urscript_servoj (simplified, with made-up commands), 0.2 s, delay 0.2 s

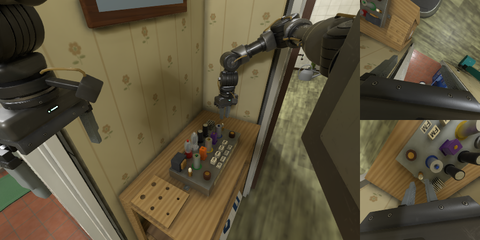R joints 75 86 -103 104 -63 -8 157, 323 -584 147, 1 0 -100, 77 63 0, 24. L joints 121 3 -111 78 -78 34 163, 559 62 453, 0 0 -100, 0 100 0, 110. Torso joints 875. Base. Camera 308 203 671, 26 -77 -58, -96 -28 -6
right: servoj([1.3045, 1.5095, -1.7890, 1.8239, -1.0971, -0.1345, 2.7382])
right: rq_move(199)
left: servoj([2.1158, 0.0531, -1.9376, 1.3674, -1.3628, 0.5995, 2.8460])
left: rq_move(0)
set_torso([0.875])
set_base([0.000, 0.000, 0.0000])

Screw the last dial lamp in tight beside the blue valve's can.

right: servoj([1.3673, 1.6397, -1.6955, 2.0163, -1.2649, -0.1266, 2.8108])
right: rq_move(138)
left: servoj([2.1156, 0.0522, -1.9384, 1.3655, -1.3627, 0.6000, 2.8448])
